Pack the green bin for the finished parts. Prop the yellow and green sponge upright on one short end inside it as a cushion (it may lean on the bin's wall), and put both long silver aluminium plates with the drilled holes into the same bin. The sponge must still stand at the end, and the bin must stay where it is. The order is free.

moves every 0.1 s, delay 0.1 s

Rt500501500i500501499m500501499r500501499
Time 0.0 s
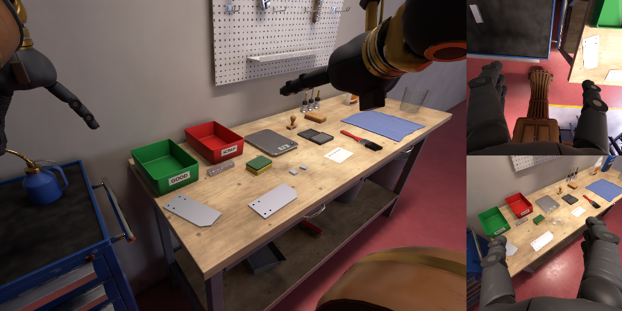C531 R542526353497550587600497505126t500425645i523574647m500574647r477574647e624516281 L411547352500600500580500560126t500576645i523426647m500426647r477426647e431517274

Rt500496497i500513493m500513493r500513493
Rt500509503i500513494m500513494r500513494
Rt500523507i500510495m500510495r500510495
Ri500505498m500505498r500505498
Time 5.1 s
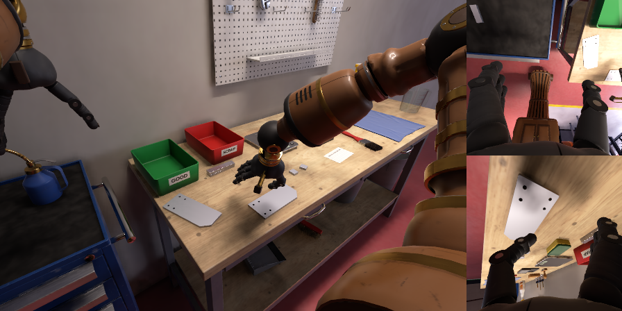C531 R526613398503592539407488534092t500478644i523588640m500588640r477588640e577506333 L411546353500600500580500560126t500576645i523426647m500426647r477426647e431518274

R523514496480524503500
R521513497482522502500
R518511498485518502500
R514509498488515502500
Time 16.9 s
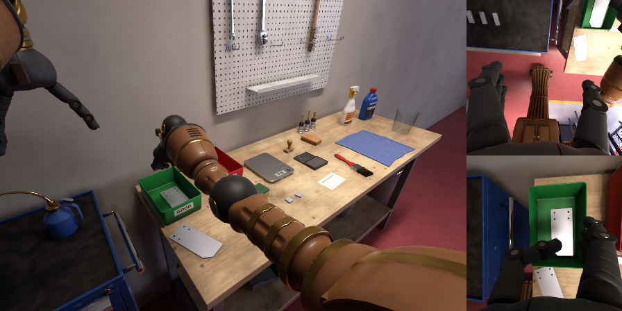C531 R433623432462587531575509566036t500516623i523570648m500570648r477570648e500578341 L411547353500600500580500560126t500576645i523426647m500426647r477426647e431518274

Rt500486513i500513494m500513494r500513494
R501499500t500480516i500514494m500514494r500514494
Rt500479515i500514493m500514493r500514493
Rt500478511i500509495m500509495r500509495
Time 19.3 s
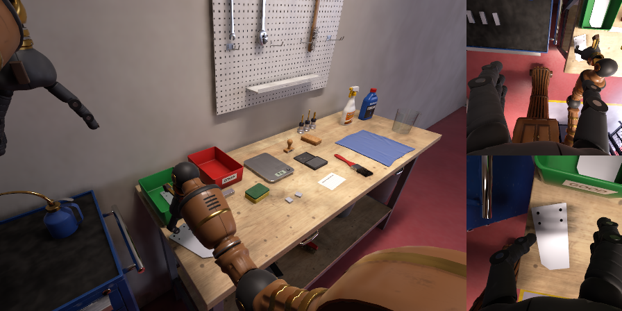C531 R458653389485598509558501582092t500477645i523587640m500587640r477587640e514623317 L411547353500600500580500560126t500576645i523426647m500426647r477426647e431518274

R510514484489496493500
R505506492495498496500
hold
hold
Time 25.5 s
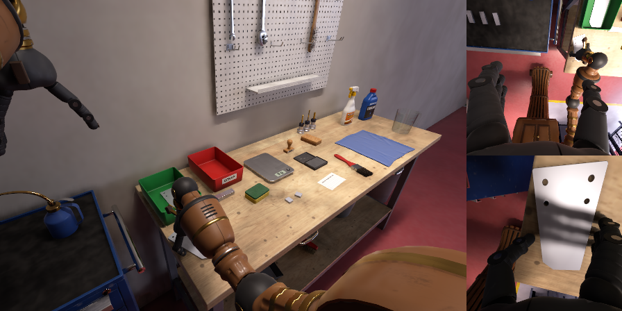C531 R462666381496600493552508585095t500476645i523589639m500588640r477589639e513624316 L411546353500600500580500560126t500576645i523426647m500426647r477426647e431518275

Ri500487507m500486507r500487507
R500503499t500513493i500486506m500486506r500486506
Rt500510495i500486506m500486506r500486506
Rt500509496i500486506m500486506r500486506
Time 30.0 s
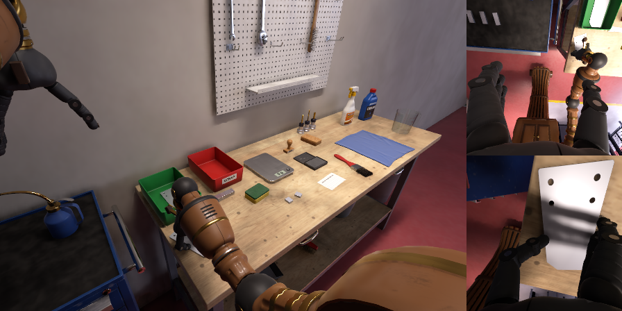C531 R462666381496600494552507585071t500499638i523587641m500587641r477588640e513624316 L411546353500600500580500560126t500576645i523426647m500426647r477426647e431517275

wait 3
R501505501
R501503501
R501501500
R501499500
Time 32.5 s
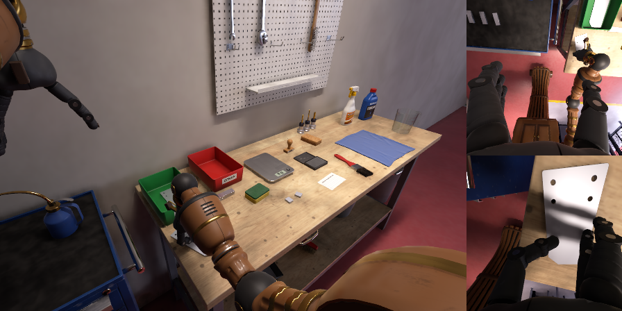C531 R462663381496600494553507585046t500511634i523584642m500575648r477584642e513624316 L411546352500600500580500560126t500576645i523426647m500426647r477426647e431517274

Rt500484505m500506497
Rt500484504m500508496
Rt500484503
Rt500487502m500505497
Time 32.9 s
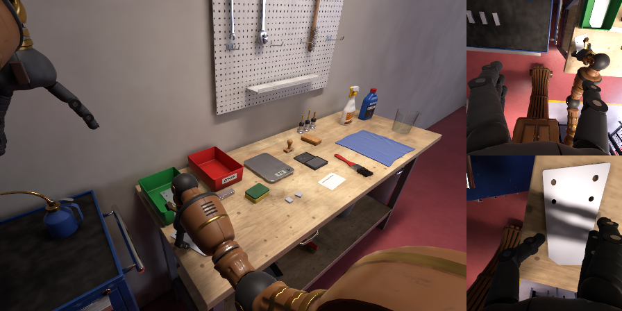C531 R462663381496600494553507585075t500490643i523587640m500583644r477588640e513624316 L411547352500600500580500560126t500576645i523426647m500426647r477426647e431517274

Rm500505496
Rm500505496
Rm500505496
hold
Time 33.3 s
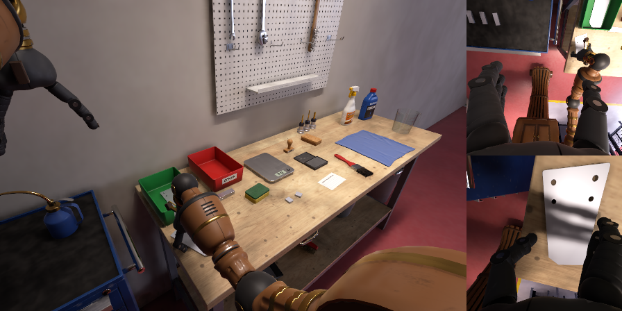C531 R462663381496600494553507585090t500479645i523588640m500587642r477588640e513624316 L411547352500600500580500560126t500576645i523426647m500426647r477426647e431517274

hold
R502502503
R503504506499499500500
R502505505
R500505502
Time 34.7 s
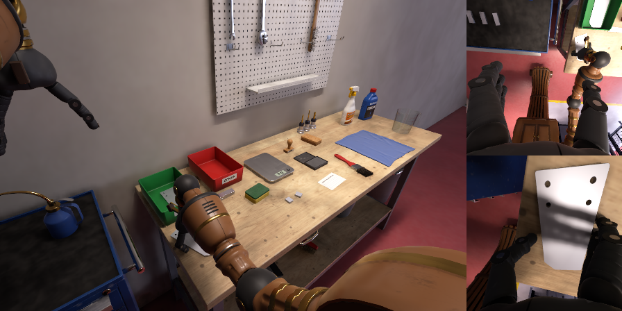C531 R463666383496600493552508585089t500481645i523586641m500587641r477585641e514623318 L411547353500600500580500560126t500576645i523426647m500426647r477426647e431517274

Rt500521490i500487506m500504497r500487506
Rt500519488i500486506r500486506
Rt500520486i500486506r500486506
Rt500521483r500486506
Ri500485506r500485506
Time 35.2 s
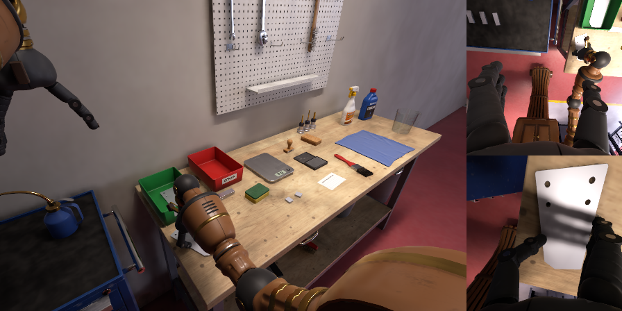C531 R463666383496600493552508585074t500495640i523582643m500587641r477582643e514623318 L411547353500600500580500560126t500576645i523426647m500426647r477426647e431517275

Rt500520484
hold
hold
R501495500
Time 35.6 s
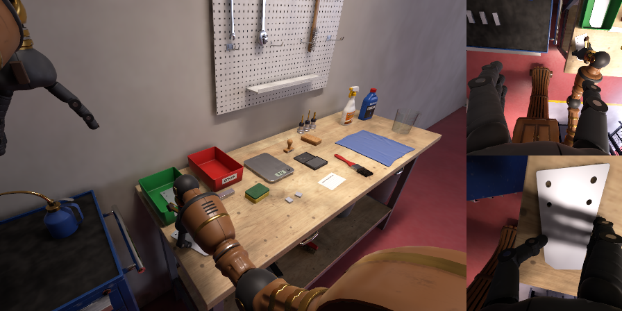C531 R463666383496600494552507585073t500497638i523583643m500587641r477582643e514623318 L411547353500600500580500560126t500576645i523426647m500426647r477426647e431517275

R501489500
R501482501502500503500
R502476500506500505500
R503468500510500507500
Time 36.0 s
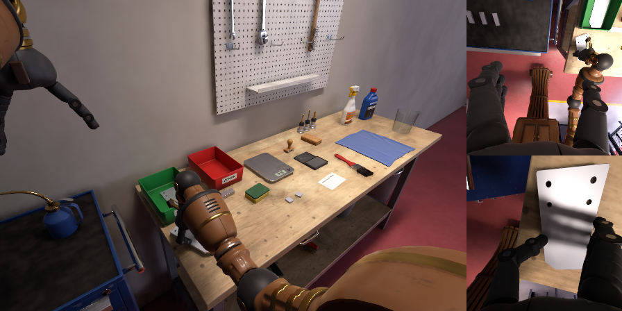C531 R463661383493600495552507585070t500500636i523580644m500587641r477580644e514623317 L411547352500600500580500560126t500576645i523426647m500426647r477426647e431517274

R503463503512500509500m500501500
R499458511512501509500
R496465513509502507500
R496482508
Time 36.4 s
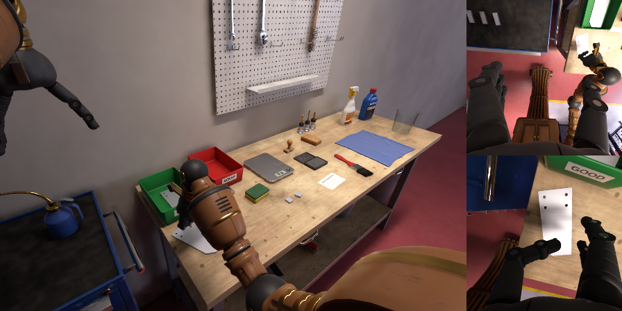C531 R463644387481597513552499585054t500515624i523567649m500587641r477567649e519626317 L411546352500600500580500560126t500576645i523426647m500426647r477426647e431517275

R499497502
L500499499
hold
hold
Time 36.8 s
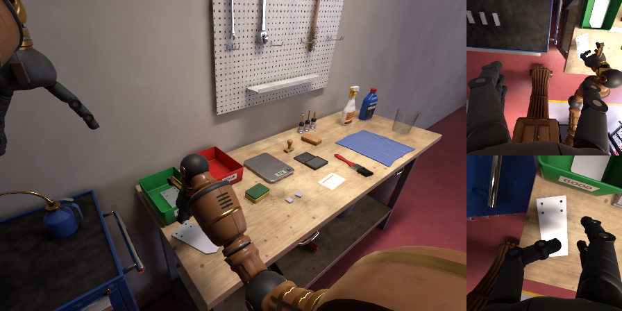C531 R463642388480597515553498585055t500515624i523567649m500588641r477567649e519625318 L411547352500600500580500560126t500576645i523426647m500426647r477426647e431517274

hold
Rt500498504i500505498m500502499r500505498
Rt500480516i500514494m500503497r500514494
Rt500479516i500514494m500504497r500514494
Rt500478514i500514493m500502498r500514493
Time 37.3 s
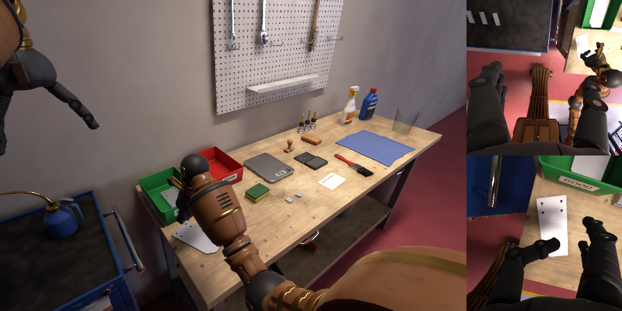C531 R463642388480597514553498585060t500512628i523572647m500589640r477572647e519625317 L411547352500600500580500560126t500576645i523426647m500426647r477426647e431517274

Rt500479509i500510495m500498501r500510495
Rt500480507
Rt500485503
R500499500t500492501
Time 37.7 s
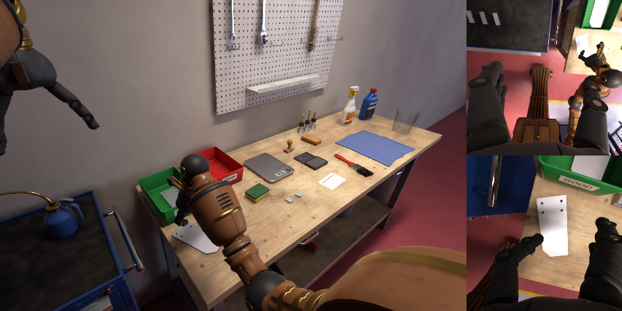C531 R463642388480597515553498585084t500487643i523587641m500589639r477586641e519625318 L411547352500600500580500560126t500576645i523426647m500426647r477426647e431517274

hold
Rt500498500 L500500499
Rt500498501
hold
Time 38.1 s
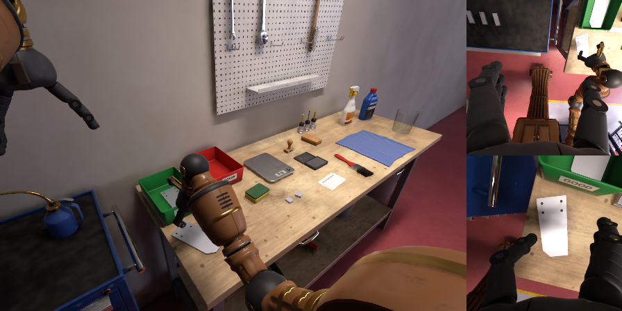C531 R463642388480597514553498585091t500479644i523587640m500588640r477587640e519625317 L411547352500600500580500559126t500576645i523426647m500426647r477426647e431517274

hold
hold
R501510498496499497500
R502521496492498494500
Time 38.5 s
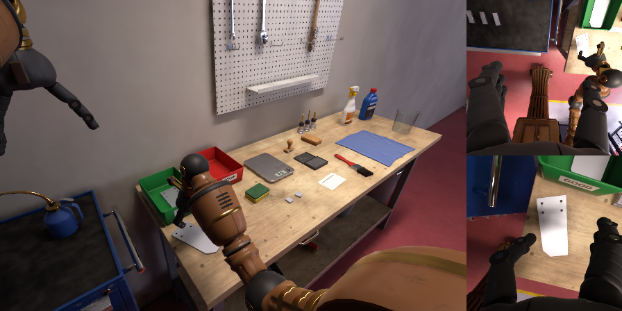C531 R463642388480597515553498585093t500477645i523587640m500588640r477587640e519625318 L411547352500600500580500559126t500576645i523426647m500426647r477426647e431517274

R502528495490498492500
R502530495490498491500
R502528495491498492500
R501524496492498494500
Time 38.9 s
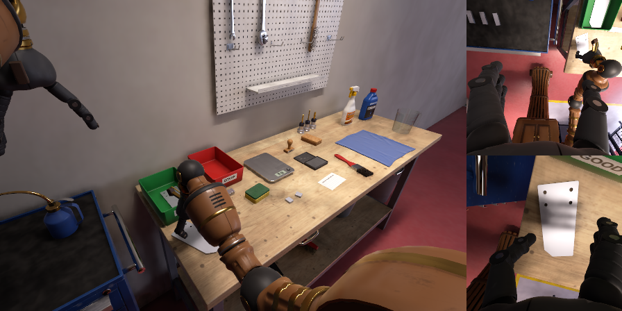C531 R464653386491600500551504586093t500477645i523587640m500588640r477587640e515623319 L411547352500600500580500560126t500576645i523426647m500426647r477426647e431517274

R501521498
R501519499
R501515499
R500510499
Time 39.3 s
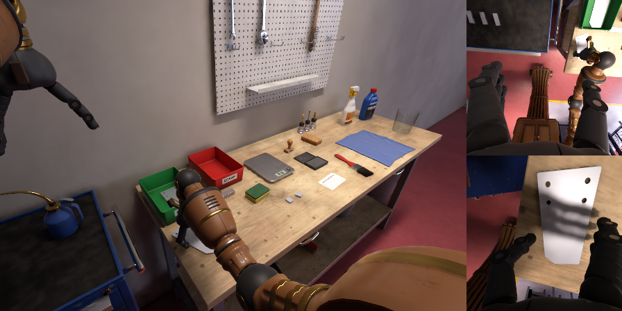C531 R464663385496600493549508587093t500477645i523587640m500588640r477587640e514622319 L411547352500600500580500560126t500576645i523426647m500426647r477426647e431517274

L501499499
R500500499
hold
R499500500
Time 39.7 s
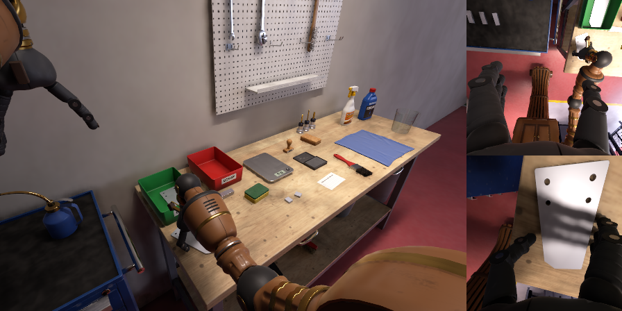C531 R464666385496600493549508587093t500477645i523587640m500588640r477587640e514622319 L411546352500600500580500560126t500576645i523426647m500426647r477426647e431517274

Rt500510500i500494503m500494503r500494503
Rt500521493i500489505m500489505r500489505
Rt500522491i500490505m500490505r500490505
Rt500521490i500486506m500486506r500486506
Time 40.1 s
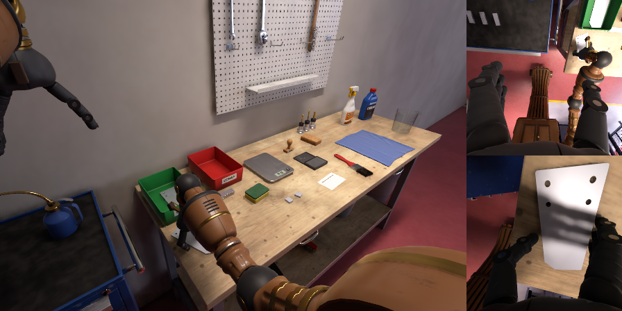C531 R464666385496600494549507587081t500485644i523583642m500583642r477583642e514622319 L411547352500600500580500560126t500576645i523426647m500426647r477426647e431517274

Rt500520488i500486506m500486506r500487506
Rt500521486i500486506m500485506r500486506 L501500500
Rt500522484i500485506r500485506
R501502499
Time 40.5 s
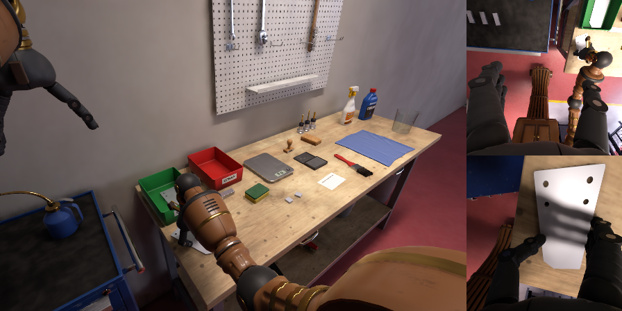C531 R464666385496600494549507587068t500494641i523579644m500579644r477579644e514622319 L411547352500600500580500560126t500576645i523426647m500426647r477426647e431517274

R501502500
R500502499
R500502499
R501502500 L500501501
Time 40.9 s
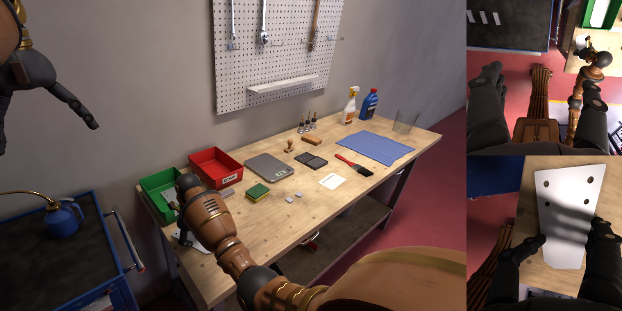C531 R464666385496600494549507587068t500494641i523580644m500580644r477580644e514622319 L411546352500600500580500560126t500576645i523426647m500426647r477426647e431516274

L499501501
R501501500
R501498500
R501493501
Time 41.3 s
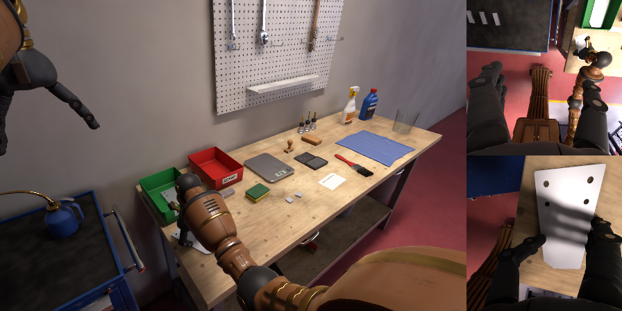C531 R464666385496600494549507587068t500494641i523580644m500580644r477580644e514622319 L411547353500600500580500559126t500576645i523426647m500426647r477426647e431518275

R501485500
R500478499502500501500
R502472497505500503500
R504468497508500506500
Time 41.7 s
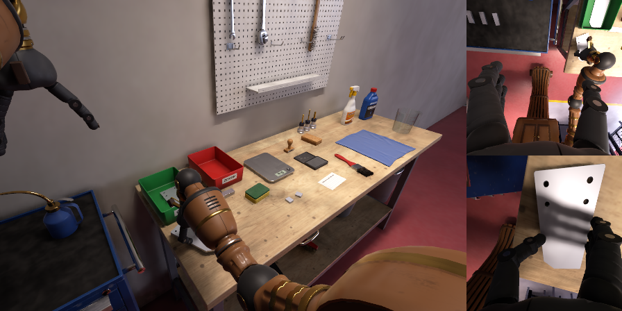C531 R464660384496600494549507587068t500494641i523580644m500579644r477579644e514622319 L411547352500600500580500559126t500576645i523426647m500426647r477426647e431517274

R503463501511500508500
R500459507513501509500 L501499500
R492459518510503509500
R484462527506505507500
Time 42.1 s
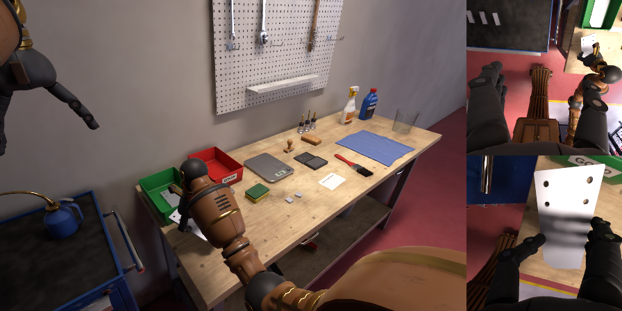C531 R465645386484598510550499587068t500493641i523579644m500579644r477579645e519625317 L411546352500600500580500560126t500576645i523426647m500426647r477426647e431517274

R479464532503506506500
R478465532502507505500
R479465532502507505500
R479465531502507505500
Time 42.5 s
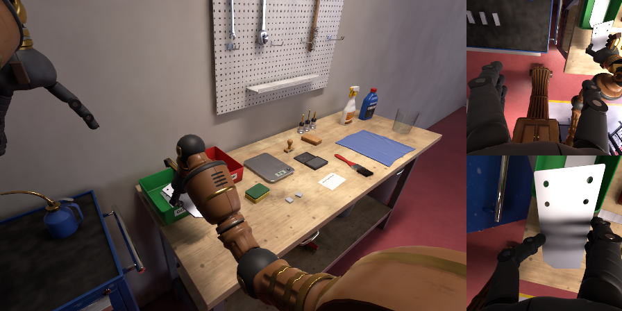C531 R457630399476596517557500582068t500493641i523579644m500579644r477579645e513614326 L411547352500600500580500560126t500576645i523426647m500426647r477426647e431517274

R480465529502507505500
R480466528503506506500
R482469527503506505500
R484471524502506505500
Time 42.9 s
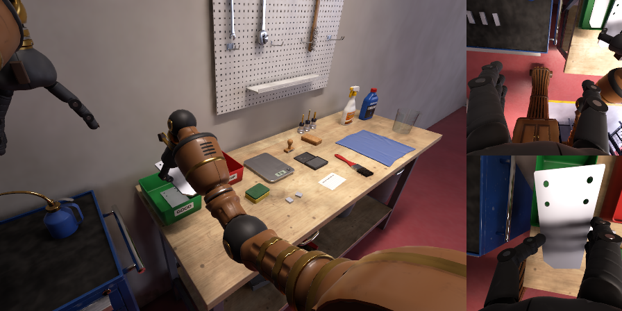C531 R447615412470593521565503576068t500493641i523579644m500579644r477579645e506598335 L411547353500600500580500560126t500576645i523426647m500426647r477426647e431517274

R485472522502506505500
R485474520502505505500
R485476518502505504500
R487478516502505504500
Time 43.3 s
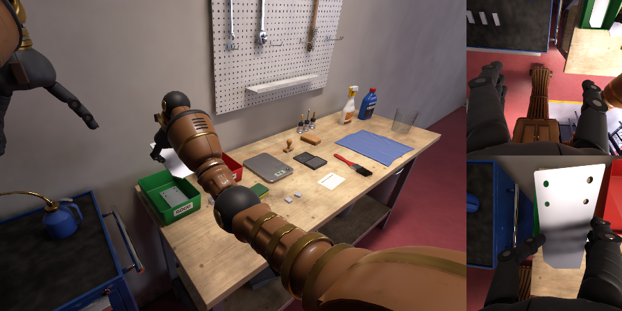C531 R440604423466590525570507571068t500493641i523579644m500579644r477579645e502583340 L411547352500600500580500560126t500576645i523426647m500426647r477426647e431517274

R490481513502504504500
R493484510502503503500
R497489505
R501495501 L502499499
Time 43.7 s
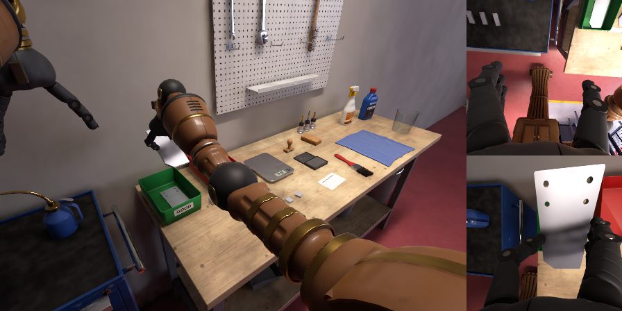C531 R435597429463588529574510566068t500493641i523579644m500579644r477579645e500570342 L411547352500600500580500560126t500576645i523426647m500426647r477426647e431517274

hold
hold
R500498500
R500500499 L500502499e500502500
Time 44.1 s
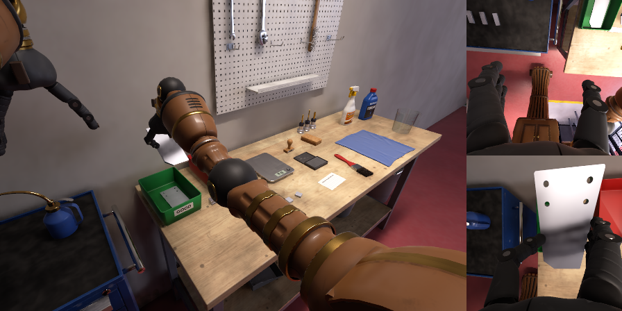C531 R435596430462588530574510566068t500493641i523579644m500579644r477579645e500570342 L411547352500600500580500560126t500576645i523426647m500426647r477426647e431517274

R500505499e500507500 L501506498e500506500
R500511499e500513500 L501511498e500512500
R500515499e500517500 L500516499e500517500
R500519500e500521500 L500520500e501516499
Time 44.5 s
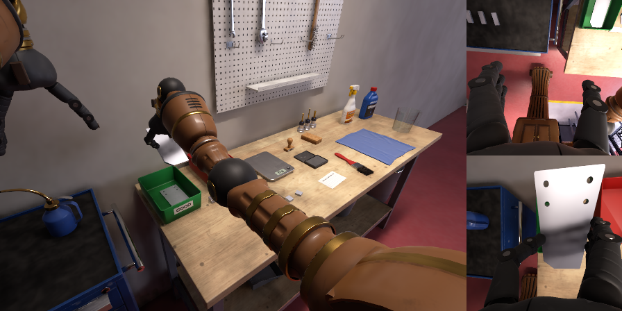C531 R435596430462588530574510566068t500493641i523579644m500579644r477579645e500569342 L411547352500600500580500560126t500576645i523426647m500426647r477426647e431517274

R501524500e501523500 L500524499e502515498
R501524499e501524500 L501525498e501519499
R501521498e500524500 L501522497e500522500
R501520498e500523500 L501522498e500523500
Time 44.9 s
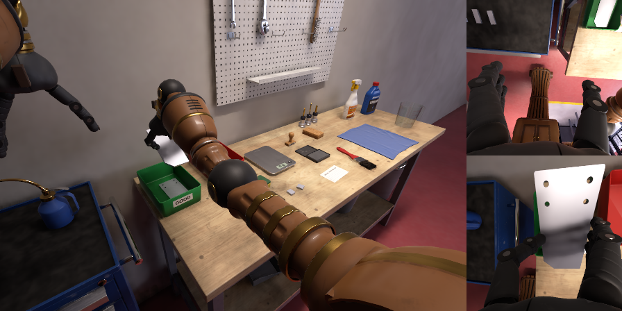C531 R435597430462588529574510566068t500493641i523579644m500579644r477579645e500570342 L411548352500600499580500560126t500576645i523426647m500426647r477426647e432516273

R501521500e501523500 L501522500e500522500
R501521501e501522500 L501522500e500522500
R501521500e500522500 L501523499e500523500
R501521499e500523500 L501522498e500523500
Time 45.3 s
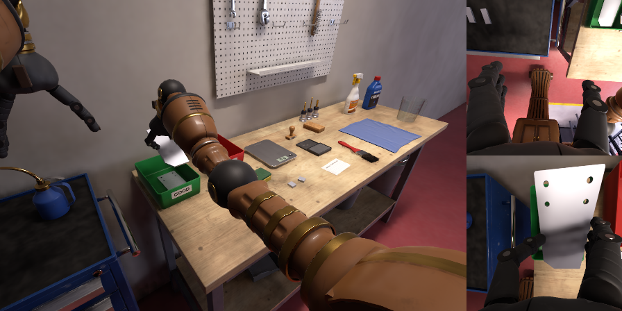C531 R436597430463588530575510566068t500493641i523579644m500579644r477579645e500570342 L412548353500600500580500559126t500576645i523426647m500426647r477426647e432516273

R500520498e500523500 L500521498e500522500
R499520498e500522500 L500521498e500522500
R499521498e500523500 L500523498e500523500
R500521499e500523500 L500522499e500522500
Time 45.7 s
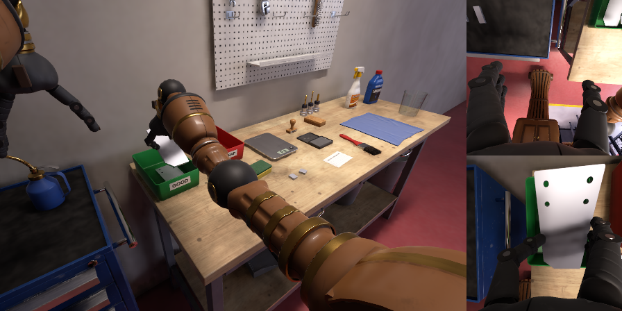C531 R435597430462588530575510566068t500493641i523579644m500579644r477579645e500570342 L411548353500600500580500559126t500576645i523426647m500426647r477426647e432516274

R501521499e500522500 L500522499e500522500
R501520499e500522500 L501521498e500522500
R501520499e500522500 L501522498e500522500
R500520499e500522500 L500521499e500522500
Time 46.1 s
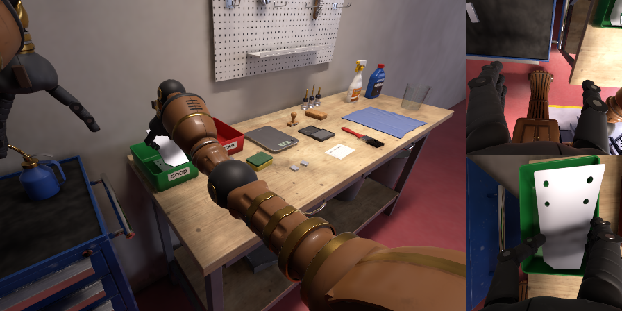C531 R435597430463588529575510566068t500493641i523579644m500579644r477579645e500570342 L411548352500600499580500560126t500576645i523426647m500426647r477426647e432516274

R500520500e500522500 L500522499e500522500
R500519499e500521500 L500520499e500521500
R501515499e500519500 L501516499e499522501
R501510499e500514500 L501511498e498522502
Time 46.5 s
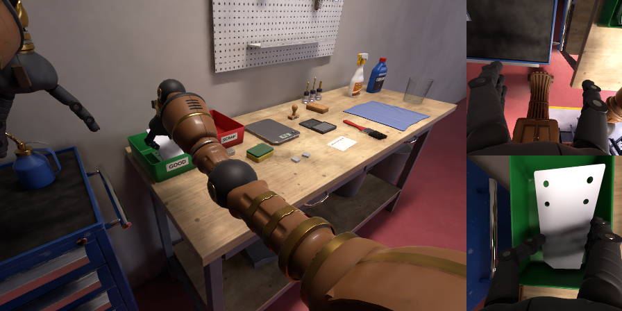C531 R435597430462588530575510566068t500493641i523579644m500579644r477579645e500570342 L411548353500600500580500560126t500576645i523426647m500426647r477426647e432516273

R500504499 L500507498e498514502
R500500499 Le499505501
hold
R501499499 L501499499
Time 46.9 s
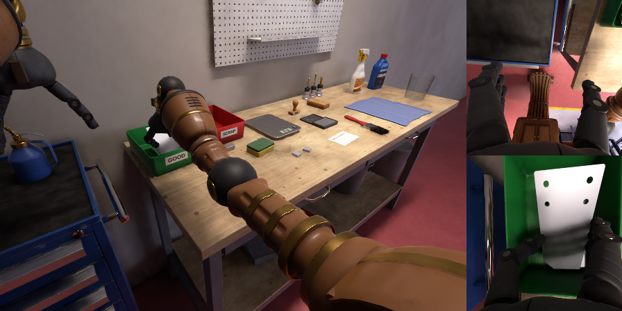C531 R435595430462588530575510566068t500493641i523579644m500579644r477579645e500569342 L411546352500600500580500560126t500576645i523426647m500426647r477426647e431517274

hold
hold
Ri500509495m500495502r500508495
Ri500514492m500492503r500514492
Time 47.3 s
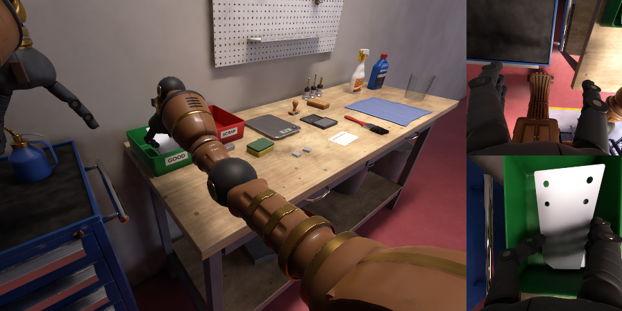C531 R435595430462588530575510566068t500494641i523580644m500579644r477580644e500569342 L411546352500600500580500560126t500576645i523426647m500426647r477426647e431517274

Ri500513492m500489505r500513492
Ri500511493m500483508r500509494
Ri500499500m500478510r500501500
R500501499t500507493i500494503m500494502r500495503
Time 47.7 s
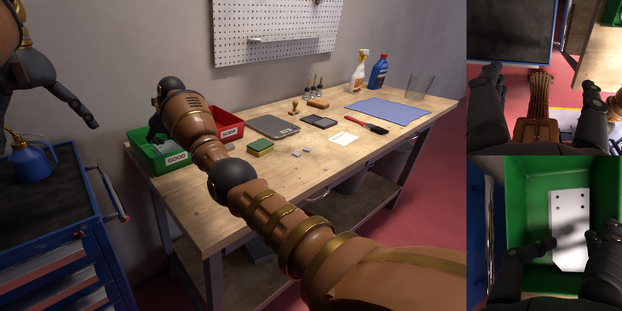C531 R435595430462588530575509566043t500512628i523595635m500573647r477594636e500569342 L411546352500600500580500560126t500576645i523426647m500426647r477426647e431517274

Ri500492505r500490506
R500501500r500494504
hold
Rr500501500
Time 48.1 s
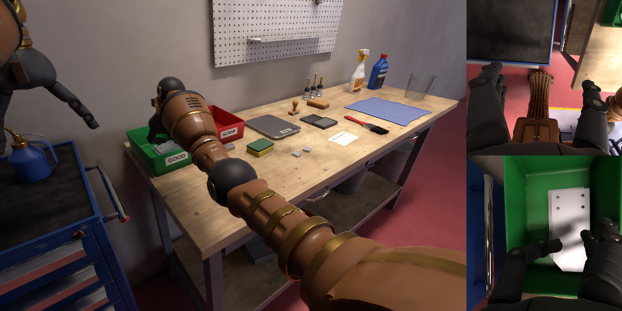C531 R435595430463588530575509566035t500517622i523588640m500570648r477587641e500569342 L411546352500600500580500560126t500576645i523426647m500426647r477426647e431517274

Rr500500499
Ri500501500r500501499
R500497499t500484512i500477507m500482501r500478507
R500481499t500443523i500464507m500481499r500464507
